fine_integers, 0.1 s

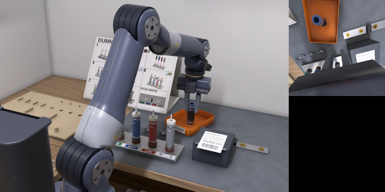R 552 -130 128, 0 1 -100, 0 -100 -1, 26. Camera -504 -400 652, 84 36 -41, 40 -92 1
55182,-13007,12761,-31341,-77,35,2577

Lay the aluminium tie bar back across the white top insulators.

56712,-17575,10590,-31391,-67,-36,2577
